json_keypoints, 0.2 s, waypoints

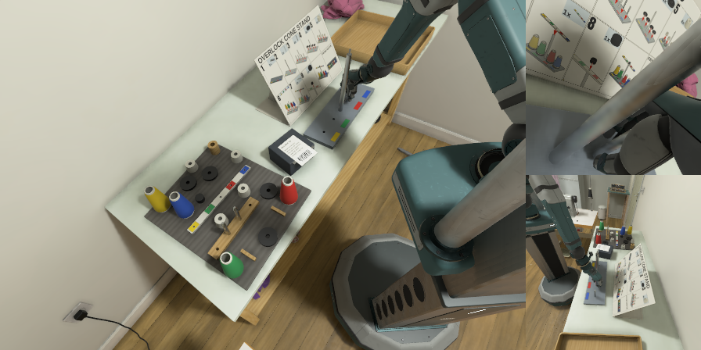R 614 176 853, 1 2 -100, 97 25 2, 22, tips 15 28 125, 21 66 126, 4 65 125. Base. Camera -231 465 1636, 55 7 -83, -5 -99 -11
{"arm": {"points": [612.5, 173.3, 972.9, 593.2, 170.9, 852.6, 634.3, 181.5, 853.2], "thumb": [14.8, 27.9, 124.7], "index": [21.3, 65.7, 125.8], "middle": [4.0, 65.0, 125.4]}, "base": [0.0, 0.0, 0.000]}

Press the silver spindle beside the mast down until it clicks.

{"arm": {"points": [612.9, 172.7, 986.6, 593.5, 170.4, 866.3, 634.5, 181.1, 866.9], "thumb": [14.9, 28.0, 124.8], "index": [21.3, 65.8, 125.9]}, "base": [0.1, 0.0, 0.000]}
